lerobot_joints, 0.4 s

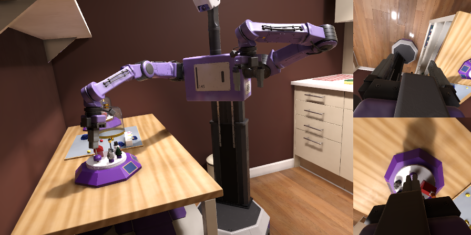R joints 104 6 8 29 11 -74 19, 735 -286 137, 22 0 -97, 0 -100 0, 4. L joints 149 68 57 128 79 119 -120, 361 249 303, 0 0 -100, 71 -71 0, 94. Torso joints 759. Base. Camera 1391 497 459, -84 -49 -24, -48 87 -10
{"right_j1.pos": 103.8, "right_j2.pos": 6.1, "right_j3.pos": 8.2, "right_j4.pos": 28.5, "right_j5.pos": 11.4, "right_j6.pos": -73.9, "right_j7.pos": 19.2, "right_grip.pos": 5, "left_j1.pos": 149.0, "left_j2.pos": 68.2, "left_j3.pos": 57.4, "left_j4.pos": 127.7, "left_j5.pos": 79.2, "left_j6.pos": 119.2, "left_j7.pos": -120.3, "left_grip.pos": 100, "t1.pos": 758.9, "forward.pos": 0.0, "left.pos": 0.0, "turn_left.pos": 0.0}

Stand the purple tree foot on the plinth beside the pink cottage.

{"right_j1.pos": 102.3, "right_j2.pos": 6.0, "right_j3.pos": 8.2, "right_j4.pos": 27.3, "right_j5.pos": 11.3, "right_j6.pos": -73.4, "right_j7.pos": 18.9, "right_grip.pos": 0, "left_j1.pos": 149.0, "left_j2.pos": 68.2, "left_j3.pos": 57.4, "left_j4.pos": 127.7, "left_j5.pos": 79.2, "left_j6.pos": 119.3, "left_j7.pos": -120.3, "left_grip.pos": 100, "t1.pos": 758.9, "forward.pos": 0.0, "left.pos": 0.0, "turn_left.pos": 0.0}
